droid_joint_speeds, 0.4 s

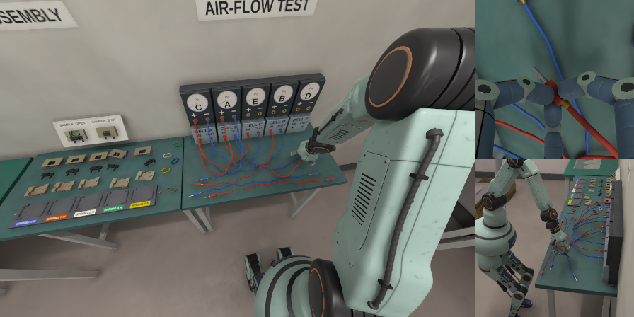R joints 21 24 122 -82 -1 -79, 454 -198 69, 39 -19 -90, -69 59 -42, 9, tips 0 -10 130, 13 5 133, -13 5 133. Torso joints 254. Base. Head -10 54. Camera 46 197 693, 58 -10 -81, -17 -98 0

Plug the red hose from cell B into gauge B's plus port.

[0.05, -0.37, 0.32, -0.23, -0.56, -0.12, 1.00, 0.000, 0.000, 0.000, 0.000, 0.000, 0.000, 0.000, 0.000, 0.000, 0.000, 0.000, 0.000, 0.000, 0.00, 0.00]
